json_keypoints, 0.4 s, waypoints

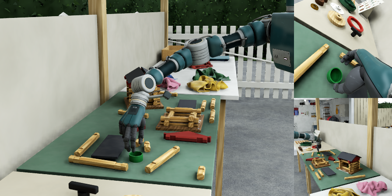R 684 119 60, 1 1 -100, 51 86 1, 64, tips 15 7 124, 24 85 126, 6 86 125, -10 40 66, -21 39 59. Base. Camera 811 1352 524, -13 -96 -23, -99 14 -1
{"arm": {"points": [683.7, 118.0, 180.3, 663.1, 82.9, 59.9, 705.5, 154.8, 60.7], "thumb": [15.0, 7.4, 124.2], "index": [23.7, 85.3, 125.7], "middle": [5.8, 86.5, 125.3], "ring": [-10.0, 40.2, 65.9], "little": [-21.4, 39.2, 59.4]}, "base": [0.0, 0.0, 0.000]}

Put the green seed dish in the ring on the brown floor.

{"arm": {"points": [678.3, 115.2, 146.5, 657.6, 80.1, 26.2, 700.1, 152.0, 26.9], "thumb": [15.1, 7.4, 124.3], "index": [23.7, 85.5, 125.7], "middle": [5.8, 87.2, 125.3], "ring": [-10.0, 40.2, 66.1], "little": [-21.0, 39.2, 59.5]}}
